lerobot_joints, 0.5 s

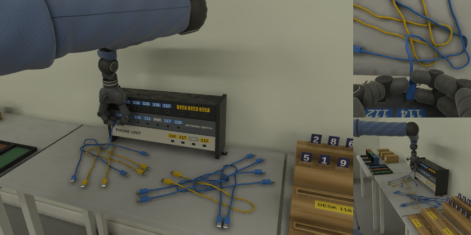R joints 91 26 -105 93 -70 -3 70, 817 -69 114, 9 6 -99, 7 100 7, 4, tips 0 -16 160, 15 7 161, -15 14 159. Torso joints 725. Base. Camera -197 -680 624, 87 29 -39, 30 -95 -4
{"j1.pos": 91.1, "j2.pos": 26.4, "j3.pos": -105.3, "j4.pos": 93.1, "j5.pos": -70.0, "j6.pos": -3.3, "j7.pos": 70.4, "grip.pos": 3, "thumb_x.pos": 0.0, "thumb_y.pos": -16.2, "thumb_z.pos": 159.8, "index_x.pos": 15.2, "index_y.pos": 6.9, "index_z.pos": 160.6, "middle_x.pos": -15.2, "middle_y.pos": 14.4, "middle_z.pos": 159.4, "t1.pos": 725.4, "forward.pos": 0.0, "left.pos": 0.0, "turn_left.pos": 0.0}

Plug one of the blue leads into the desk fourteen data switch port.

{"j1.pos": 91.1, "j2.pos": 25.8, "j3.pos": -105.3, "j4.pos": 91.0, "j5.pos": -69.9, "j6.pos": -2.8, "j7.pos": 69.3, "grip.pos": 0, "thumb_x.pos": 0.0, "thumb_y.pos": 6.8, "thumb_z.pos": 143.8, "index_x.pos": 15.2, "index_y.pos": -12.0, "index_z.pos": 148.7, "middle_x.pos": -15.2, "middle_y.pos": -3.1, "middle_z.pos": 149.9, "t1.pos": 725.3, "forward.pos": 0.1, "left.pos": 0.2, "turn_left.pos": 0.0}
